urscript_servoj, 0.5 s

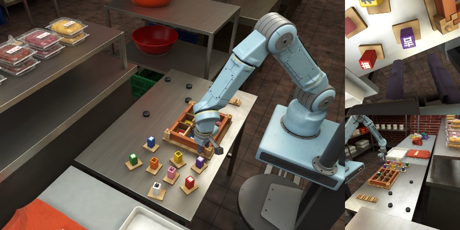R joints -50 39 -2 113 -7 32 54, 377 350 126, 2 -1 -100, -26 -97 1, 34. Torso joints 503. Camera 142 1046 938, 35 -67 -66, -88 -48 3
servoj([-0.8747, 0.6808, -0.0417, 1.9716, -0.1291, 0.5627, 0.9449])
rq_move(135)
set_torso([0.503])

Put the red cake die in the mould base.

servoj([-1.0448, 0.8157, -0.0860, 1.6990, -0.0979, 0.7392, 1.1162])
